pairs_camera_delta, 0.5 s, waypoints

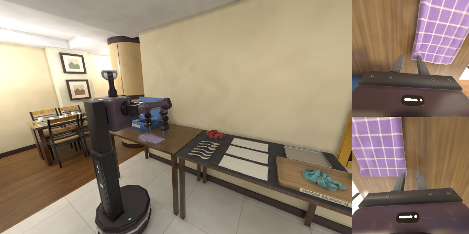R -128 215 1560, -3 97 25, 55 -19 81, 29. L -343 183 1699, 4 98 21, -55 19 -81, 35. Base. Camera 656, -3 -96 -26

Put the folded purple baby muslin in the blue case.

R: position x=+0 y=-20 z=-5 rotation rx=+2.1 ry=+0.4 rz=-1.4 grip=+6 | L: position x=+0 y=-19 z=-5 rotation rx=+2.1 ry=+0.2 rz=-1.2 | base forward=+0 left=+0 turn_left=+0.0
